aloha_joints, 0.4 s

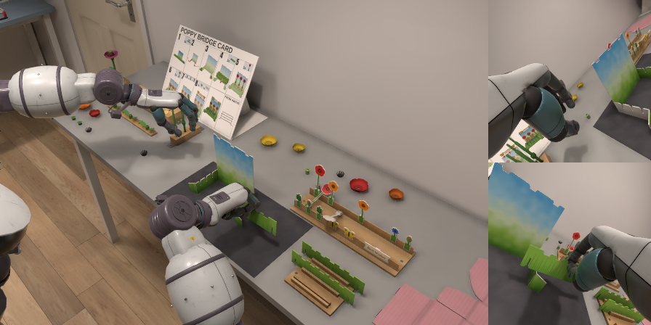R joints 84 13 -59 123 -5 -100 57, 704 119 81, 45 4 -89, 89 7 45, 0, tips 27 73 142, 30 87 156, 8 54 93. L joints 68 95 -34 113 95 -28 -2, 708 484 148, 36 -13 -92, -86 33 -38, 26, tips 22 -34 153, 30 -81 155, 5 -81 154. Torso joints 289. Base. Camera 322 -577 922, 37 67 -64, 85 -52 -4
[1.195, 1.658, -0.594, 1.972, 1.652, -0.487, -0.026, 0.22, 0.022, -0.034, 0.153, 0.030, -0.081, 0.155, 0.005, -0.081, 0.154, 1.464, 0.236, -1.029, 2.143, -0.080, -1.739, 0.993, 0.00, 0.027, 0.073, 0.142, 0.030, 0.087, 0.156, 0.008, 0.054, 0.093, 0.289, 0.000, 0.000, 0.000]

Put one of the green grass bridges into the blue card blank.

[1.195, 1.659, -0.596, 1.972, 1.656, -0.483, -0.029, 0.22, 0.022, -0.034, 0.153, 0.030, -0.081, 0.154, 0.005, -0.081, 0.154, 1.508, 0.052, -1.104, 1.979, -0.152, -1.756, 1.029, 0.00, 0.027, 0.076, 0.140, 0.030, 0.085, 0.155, 0.008, 0.054, 0.093, 0.289, 0.000, 0.000, 0.000]
